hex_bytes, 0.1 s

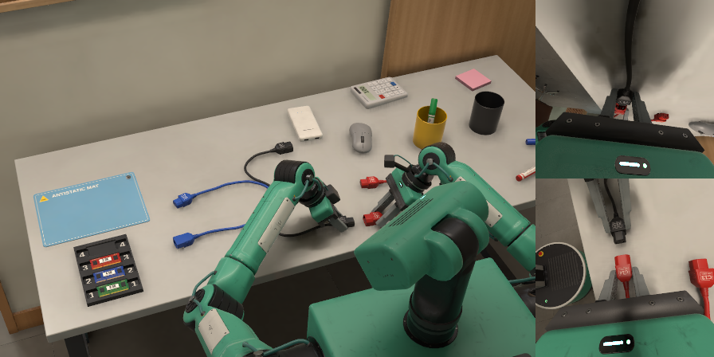R 286 1333 1287, -56 82 -11, -20 -1 98, 27. L 186 1332 1267, 56 82 11, -20 0 98, 27. Base. Camera 1349, 1 68 73, 100 -1 0

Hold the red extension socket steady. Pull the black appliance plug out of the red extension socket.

800800800800800800FFF800800800800800800FFF800800800
